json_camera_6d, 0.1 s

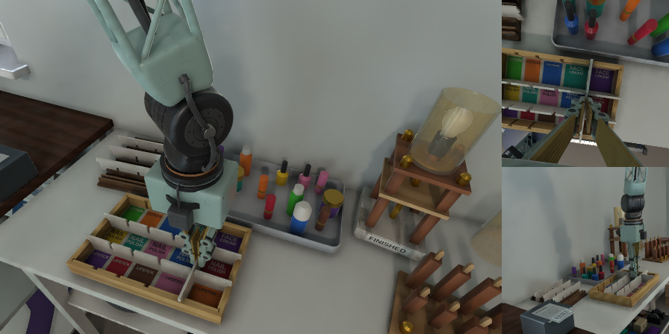R -105 177 582, -8 73 68, 96 25 -15, 4. Base. Camera 589, 9 -74 -67
{"arm": {"position": [-0.105, 0.177, 0.582], "rotation": [0.275, -0.638, 0.719, 0.958, 0.245, -0.148], "gripper": 0.004}, "base": [0.000, 0.000, 0.000]}

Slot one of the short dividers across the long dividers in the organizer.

{"arm": {"position": [-0.106, 0.182, 0.586], "rotation": [0.275, -0.632, 0.725, 0.957, 0.248, -0.147], "gripper": 0.000}, "base": [0.000, 0.000, 0.000]}
